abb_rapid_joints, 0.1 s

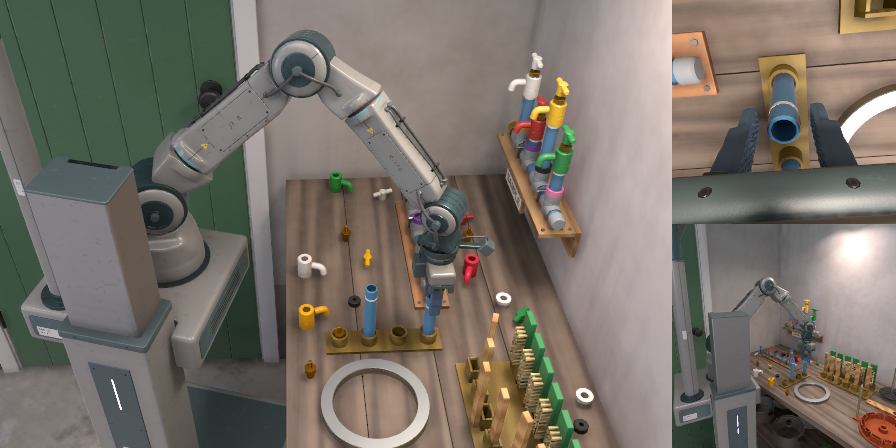R joints 68 42 -23 99 22 43 -29, 106 -528 880, 0 0 -100, -96 -29 0, 41. Torso joints 524. Base. Camera -893 -564 1898, 75 17 -64, 23 -97 1
MoveAbsJ [68.5,41.7,-22.7,99.4,21.9,43.2,-28.9], vmax, fine, tool0;
g_MoveTo 40.8;
Set_torso [523.7];
Set_base [0.0,0.0,0.0];

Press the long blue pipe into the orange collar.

MoveAbsJ [68.4,41.8,-22.7,99.4,21.9,43.1,-28.9], vmax, fine, tool0;
g_MoveTo 0.9;
